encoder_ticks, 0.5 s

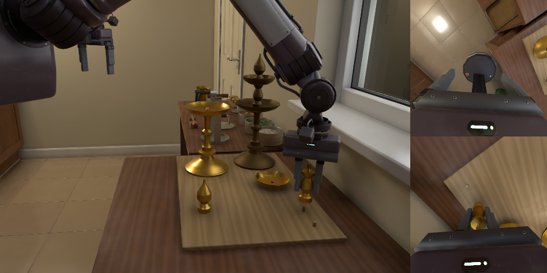R joints -38 126 -27 81 -21 35 -82, 358 -644 75, 0 0 -100, -22 98 0, 28. L joints 159 9 -135 122 -30 45 -161, 374 41 284, 0 0 -100, 0 -100 0, 110. Torso joints 733. Base. Camera -331 -823 409, 80 52 -31, 55 -84 1
1617,3477,1735,2975,1813,2449,1111,28,3862,2154,510,3436,1704,2560,217,110,733,0,0,2048

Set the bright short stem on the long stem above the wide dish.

1804,3620,1722,3178,1743,2455,830,0,3864,2154,511,3436,1704,2562,218,110,731,0,0,2048
